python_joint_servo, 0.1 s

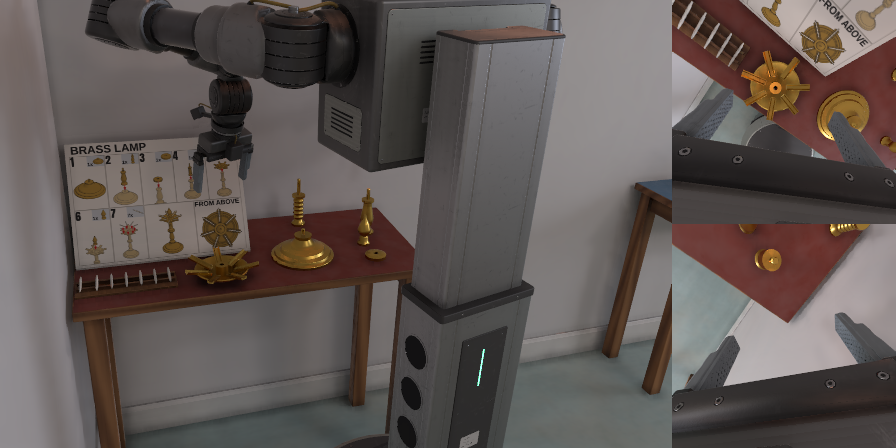R joints 77 47 -86 112 -74 -19 -160, 515 -269 951, 23 13 -96, 73 63 26, 110. L joints 94 33 -115 125 -71 -25 14, 455 237 944, 24 4 -97, 22 -98 2, 110. Torso joints 817. Base. Camera -871 749 1496, 77 -48 -42, -51 -86 4
right.servo_j([1.343, 0.821, -1.509, 1.951, -1.293, -0.332, -2.785])
right.gripper.move(0.110)
left.servo_j([1.633, 0.573, -2.011, 2.188, -1.247, -0.434, 0.236])
left.gripper.move(0.110)
torso.move(0.817)
base.move(0.000, 0.000, 0.000)

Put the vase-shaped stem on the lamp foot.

right.servo_j([1.344, 0.824, -1.508, 1.957, -1.294, -0.332, -2.783])
left.servo_j([1.632, 0.570, -2.012, 2.190, -1.249, -0.435, 0.242])
base.move(0.001, 0.000, 0.077)
